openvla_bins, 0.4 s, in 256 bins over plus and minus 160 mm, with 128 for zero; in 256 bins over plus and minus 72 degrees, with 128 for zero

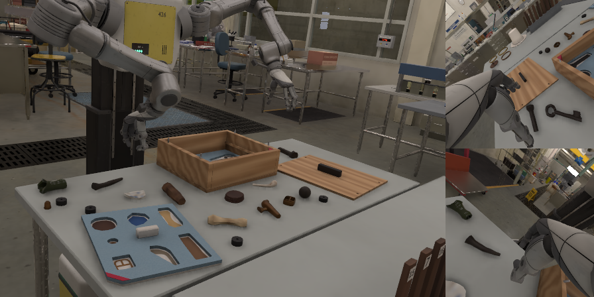R -283 -3 1301, -13 94 31, -77 -29 57, 17, tips 16 27 122, 17 75 124, 7 47 80, -11 43 71. L 234 -184 1723, -10 95 30, -66 -29 69, 104, tips 9 10 133, 25 -112 135, 6 -113 135, -11 -113 131. Base. Camera 529, 10 -95 -30

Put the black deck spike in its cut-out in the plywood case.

82 174 109 129 125 127 43 128 128 128 128 128 128 128 128 128 128 128 128 128 128 128 128 128 128 255 128 128 128 128 128 128 128 128 128 128 128 128 128 128 128
